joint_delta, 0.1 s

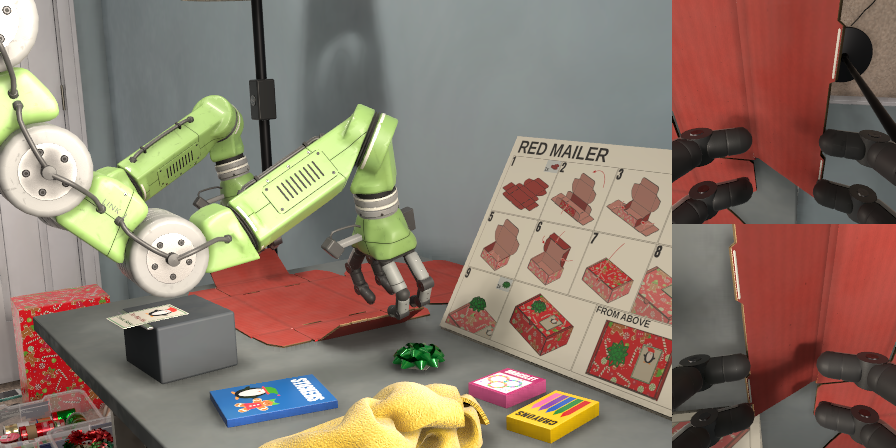R joints 3 17 20 81 58 -134 -42, 597 -191 802, 21 13 -97, -3 99 13, 40, tips 18 -28 130, 18 28 130, -18 28 130, -18 -28 130. L joints 10 18 21 77 59 -133 -50, 602 252 802, 21 -13 -97, 4 99 -12, 40, tips 18 28 130, 18 -27 130, -18 -28 130, -18 28 130. Torso joints 627. Base. Camera -95 -1250 1169, 49 85 -19, 86 -50 -5

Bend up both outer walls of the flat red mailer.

R498500499499501505504484t500507498i500500500m500500500r500500500 L498500499498501504503485t500492498i500500500m500500500r500501500 B500500500
